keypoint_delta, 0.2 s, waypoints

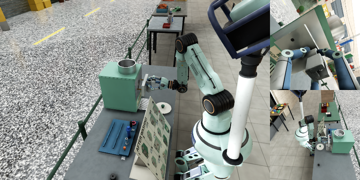R 70 730 1087, -97 -4 25, 23 -54 81, 27, tips 0 -24 145, 11 7 142, -24 13 146. Base. Camera 1714, -2 59 80, 100 4 0

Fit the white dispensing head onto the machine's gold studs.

R494498502503492512497508488t499536476i475487479m541468459 B500501500
